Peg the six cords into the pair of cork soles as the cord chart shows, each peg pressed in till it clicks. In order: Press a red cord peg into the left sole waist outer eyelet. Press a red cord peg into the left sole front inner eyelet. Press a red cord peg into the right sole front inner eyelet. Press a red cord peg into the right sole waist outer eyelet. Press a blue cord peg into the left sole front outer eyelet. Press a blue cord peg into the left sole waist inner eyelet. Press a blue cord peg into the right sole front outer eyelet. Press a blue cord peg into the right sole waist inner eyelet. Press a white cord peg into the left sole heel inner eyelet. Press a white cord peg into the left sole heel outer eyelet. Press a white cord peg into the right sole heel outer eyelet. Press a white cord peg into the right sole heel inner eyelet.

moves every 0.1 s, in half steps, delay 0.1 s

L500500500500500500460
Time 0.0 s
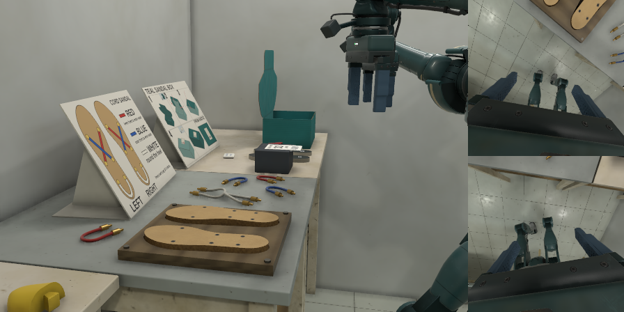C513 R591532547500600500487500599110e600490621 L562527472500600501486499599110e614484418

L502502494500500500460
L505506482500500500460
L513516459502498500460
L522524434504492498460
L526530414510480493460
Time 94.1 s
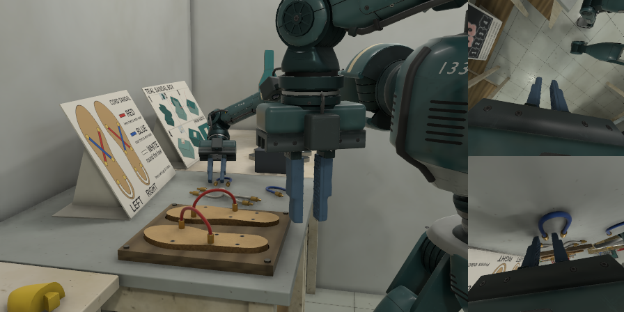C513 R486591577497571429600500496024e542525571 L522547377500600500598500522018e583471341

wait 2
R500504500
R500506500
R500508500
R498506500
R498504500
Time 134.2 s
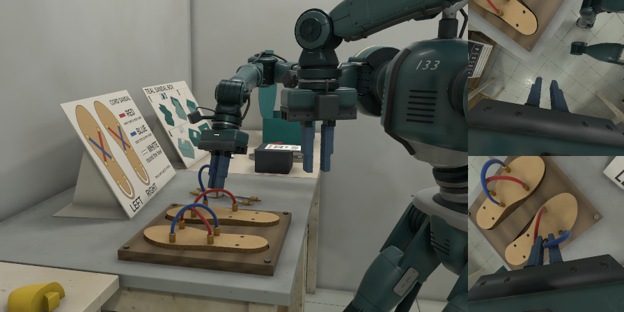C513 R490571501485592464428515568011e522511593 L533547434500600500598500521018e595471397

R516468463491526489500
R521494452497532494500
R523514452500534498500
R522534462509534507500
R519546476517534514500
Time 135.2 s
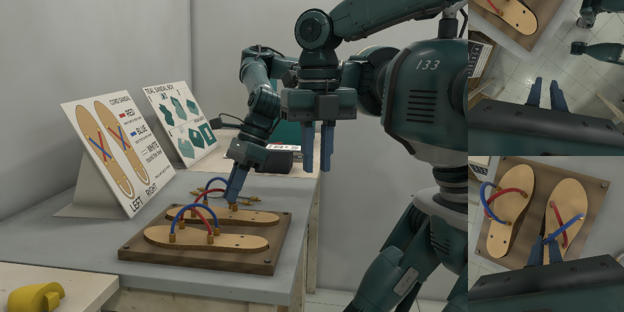C513 R498578489461591485470503595011e515508569 L533547434500600500598500521018e595471397

R500502500
R500500500500500500500
hold
hold
R500504500503500490500
R500508500504500482500
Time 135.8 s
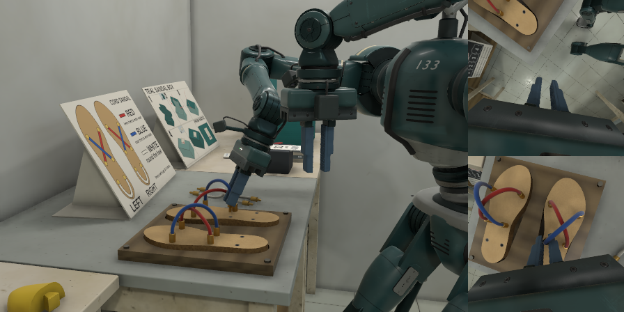C513 R498579489460591488472500596011e515508567 L533547434500600500598500521018e595471397

R500510500503500486500
R500512500
R500512500
R500512500
R500510500
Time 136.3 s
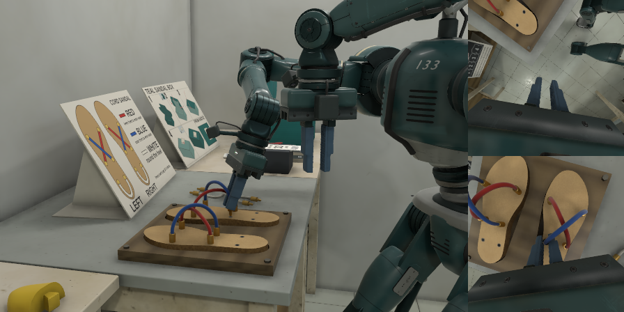C513 R497582489467594490472500596011e515510567 L533547434500600500598500521018e595471397

R500510500
hold
hold
hold
R500512500
R500520500500500498500
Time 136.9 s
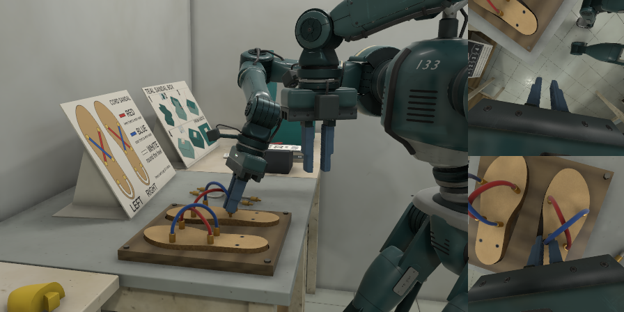C513 R497583489467594490472500596011e515511566 L534547434500600500598500521018e595471397

R502524500500500496500
R502528502502500496500
R502534502503500494500
R502536502
hold
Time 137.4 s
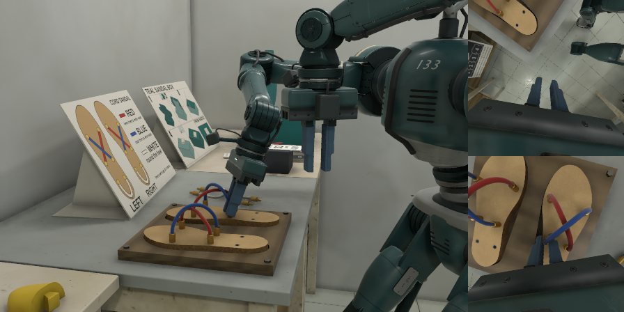C513 R497585489468594491472500596011e515512566 L534547434500600500598500521018e595471397

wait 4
R502518502
R502512502
R502506502
R502502500502500496510
R502500500502500496507
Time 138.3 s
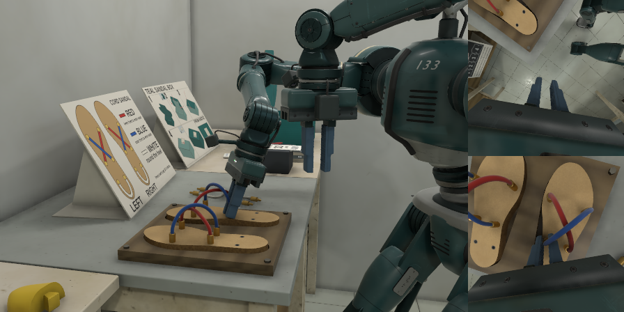C513 R497586489469594491472500596011e515512566 L534547434500600500598500521018e595471397

hold
hold
R502500500 L500498498
R510494503 L503490486e510510485
R519486506 L509476471e523520470
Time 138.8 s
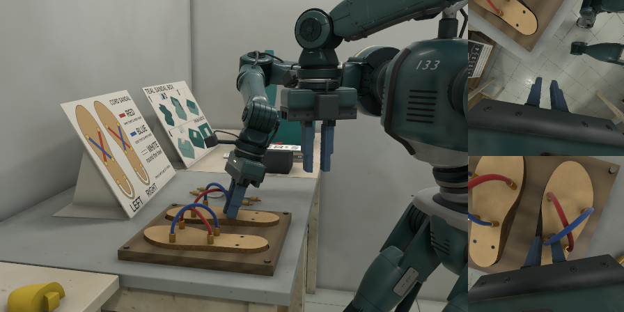C513 R498586489470595492472500596018e515512566 L534547434500600500598500521018e596472396

R535472512500502498500e505476513 L518454443e546518462
R548462523501506492500 L524438420e562512464
R548450539504518480500 L525434416e561508470
R541446552507528467510 L521442428e550508479
R524446565506536456500 L515458447
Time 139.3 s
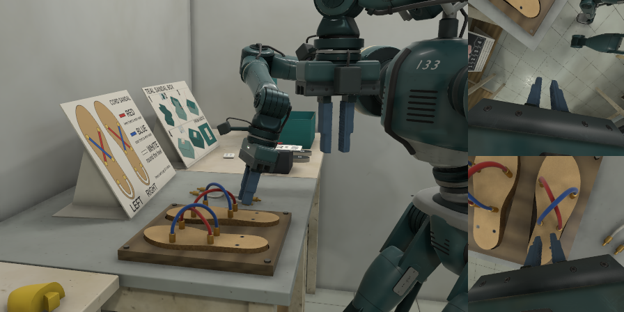C513 R508576495478598495481500598019e516505572 L539533416500600500598500521018e609475387

R509454575503540450500 L511476469
R499464586499544446500 L506488484
R499478590497542445500 L500496496
R499492594491542447500
R497506592487542448500
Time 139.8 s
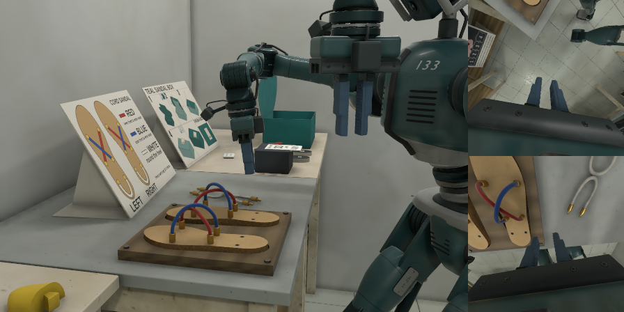C513 R510566517523597496517500598028e522509593 L541529410500600500598500521018e612476387

R497522588485542450500e542536579
R498536584483542452500
R498548576480538458500
R499556566481532466500
R499556548486522478500
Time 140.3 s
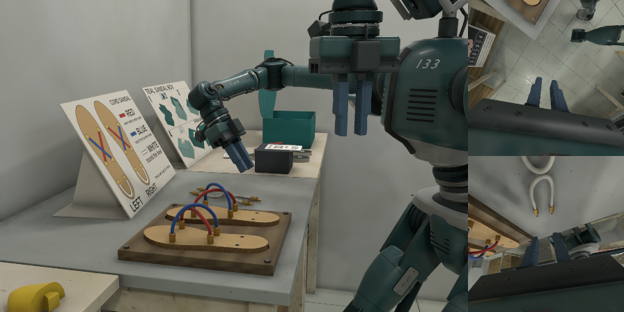C513 R509575539555577466552500585028e533520610 L541529411500600500598500521018e612475387

R499550530493512489500
R501538514498504496500
R500526504
R500512500
hold
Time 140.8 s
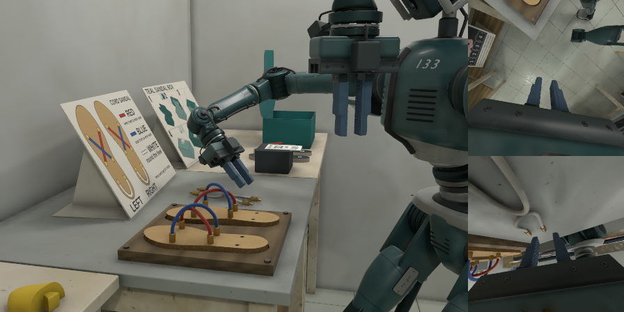C513 R508585544557571458559500581028e534524611 L541529411500600500598500521018e612475387

R500500500
hold
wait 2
R505508492
R511516487500498500500
R516526481500496500500
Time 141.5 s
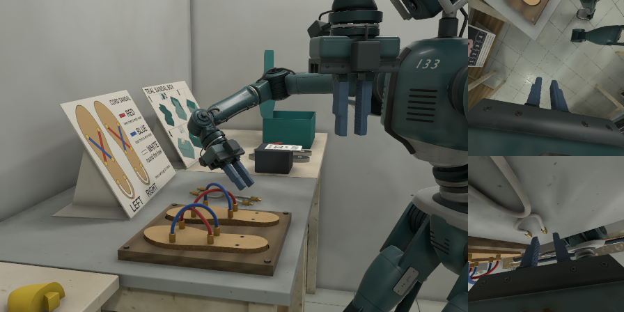C513 R510587543558571459558500581028e534524610 L541529411500600500598500521018e612475387

R518532480500496500500
R514528485500496500500
R509520493
R502510498
hold
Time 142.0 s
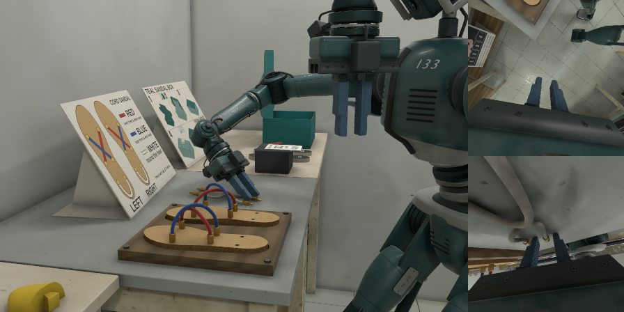C513 R512592540559571461556500583028e533527609 L541529411500600500598500521018e612475387

R500502500500500500472
hold
hold
hold
hold
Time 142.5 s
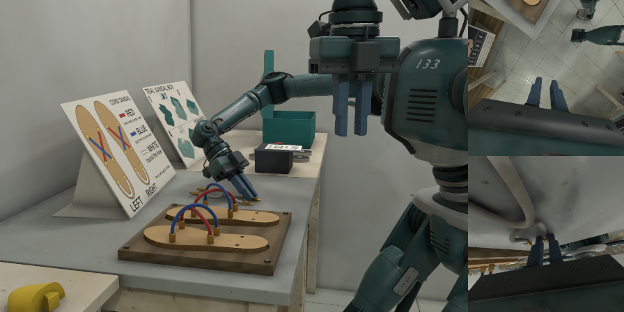C513 R512592540558571460556500583011e532527609 L541529411500600500598500521018e612475387

hold
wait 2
R502488500
R500468498e503482506
R497434490504498504500e500466504
R498408482509494513500
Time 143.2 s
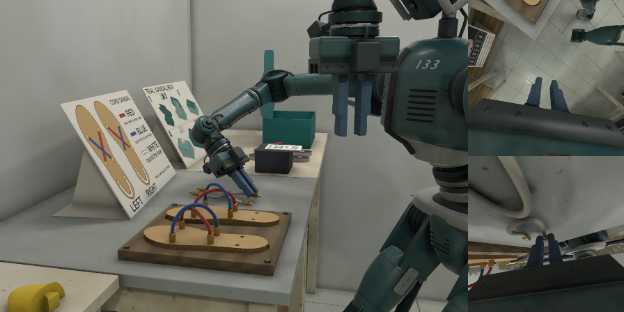C513 R512586539558572461556500583011e533523610 L541529411500600500598500521018e612475387

R497386470517486528500
R494382457524478539500
R491396433527476549500
R489418410527474555500e455426423
R487448390524474557500e450428396
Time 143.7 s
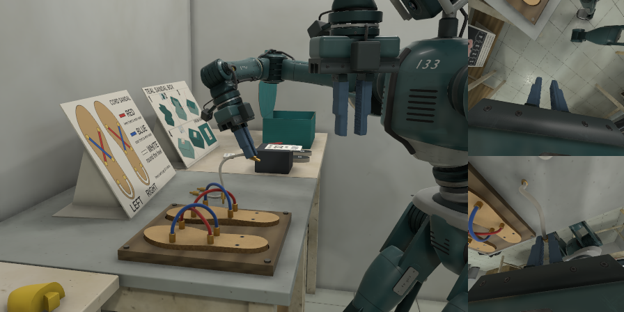C513 R511558524531594487540500592011e526507600 L541529411500600500598500521018e612475387

R484474376522474557500e452436375
R485494370518474558500e462446361
R485502370514472562500
R485506372512472561500
R485506372510474561500
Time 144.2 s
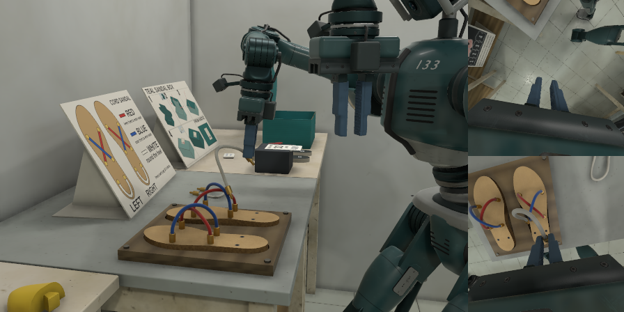C513 R508555491478597504516499599011e518493563 L541529411500600500598500521018e612475387

R486506382506474563500
R489510394502472562500
R489514412499476554500
R489520427500482542500
R493528449499488526500
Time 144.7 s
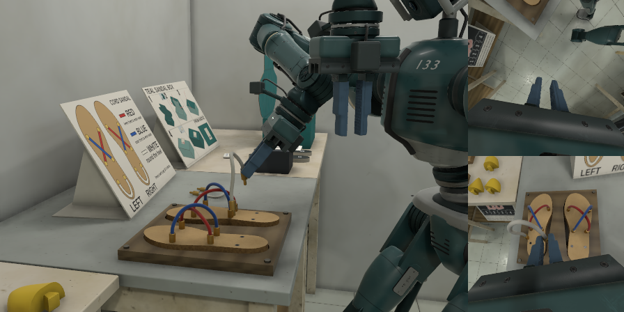C513 R505558465433574497495500600011e524491534 L541529411500600500598500521018e612475387

R495532469499494512500
R497528488
R498520496
hold
hold
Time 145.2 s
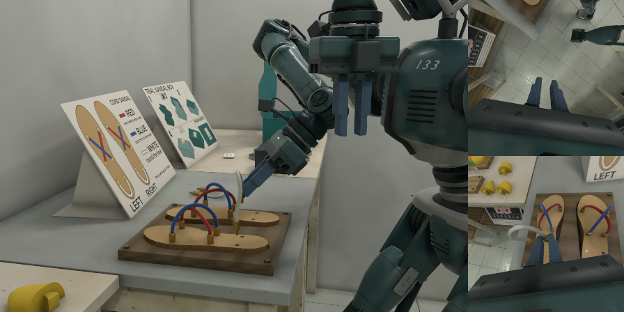C513 R505564461429571495493500600011e524494529 L541529411500600500598500521018e612475387

R500500502
hold
hold
hold
hold
